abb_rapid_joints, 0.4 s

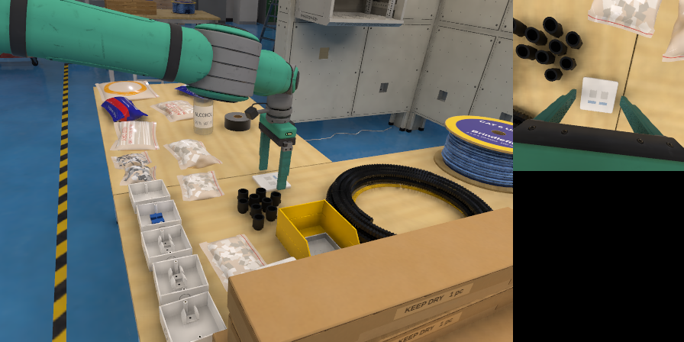R joints 55 80 -102 62 86 -75 53, 707 -311 26, -1 0 -100, 71 71 0, 106. Camera -179 -575 529, 83 29 -47, 36 -93 7
MoveAbsJ [55.2,79.6,-101.8,62.2,86.2,-75.0,53.4], vmax, fine, tool0;
g_MoveTo 106.0;

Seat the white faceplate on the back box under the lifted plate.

MoveAbsJ [54.8,79.2,-103.2,61.3,86.7,-73.5,53.2], vmax, fine, tool0;
